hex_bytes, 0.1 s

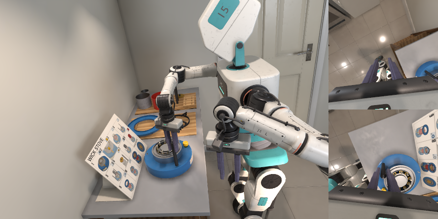R -72 656 855, 0 100 0, -84 0 54, 24. L 124 572 550, 0 100 0, -92 0 40, 37. Base. Camera 829, -8 45 89, 98 18 0

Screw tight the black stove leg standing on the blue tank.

8007FF8007F3803778EFF800800800800800800B65800800800
